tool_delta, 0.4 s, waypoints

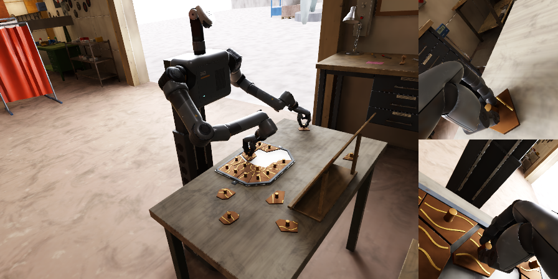R 141 765 1236, -6 100 7, -61 -9 79, 3, tips 16 34 123, 24 56 125, 6 51 124, -14 43 57. L 532 775 1532, 7 100 -2, -100 7 2, 8, tips 17 -32 124, 24 -57 125, 6 -55 125, -13 -40 66. Base. Camera 802, -5 47 88, 99 10 0

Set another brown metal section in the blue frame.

R504504503500500500497t502517494i499490496m500495497r500500500 L500500500500500500492t502482494i500505497m500506496r500500497 B500500500
